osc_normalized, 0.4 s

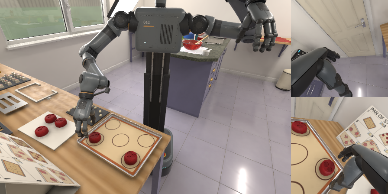R 592 -268 67, 1 1 -100, 100 -3 0, 74, tips 16 1 123, 28 92 125, 6 92 125, -13 40 67. L 440 358 445, 0 -2 -100, -97 -24 1, 96, tips 17 13 122, 29 -106 123, 6 -107 125, -18 -107 121. Base. Camera 1081 56 572, -84 -11 -53, -14 99 2

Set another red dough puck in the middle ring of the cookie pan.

[-0.178, -0.551, 0.011, -0.002, -0.003, -0.148, -0.55, 0.000, 0.000, 0.000, 0.000, 0.000, 0.000, 0.000, 0.000, 0.000, 0.000, 0.000, 0.000, 0.000, 0.000, 0.000, 0.000, 0.000, 0.000, -1.00, 0.000, 0.000, 0.000, 0.000, 0.000, 0.000, 0.000, 0.000, 0.000, 0.000, 0.000, 0.000, 0.000, 0.000, 0.000]
